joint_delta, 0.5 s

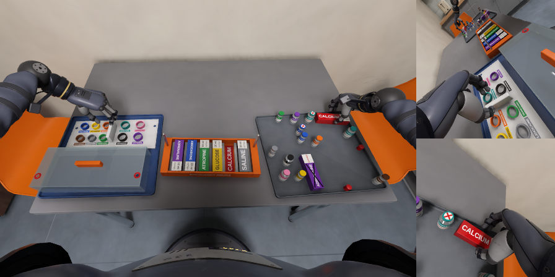R joints 39 58 -47 65 64 -41 8, 606 -512 773, 0 0 -100, 99 -10 0, 45, tips 15 17 124, 23 77 125, 6 78 125, -10 40 66, -21 39 59. L joints 53 51 -53 60 105 -83 -90, 549 370 822, 0 0 -100, -3 100 0, 34, tips 15 -23 124, 24 -71 125, 7 -71 125, -10 -40 66, -21 -39 59. Torso joints 679. Base. Head -1 58. Camera 120 -1 1377, 53 0 -85, -1 -100 0

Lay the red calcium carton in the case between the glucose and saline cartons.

R497492499487500510493494t500505500i500496500m500495500r500500500l500500500 L500500500500500500500499t500500500i500500500m500500500r501500500l500500500 B500500500 E500500
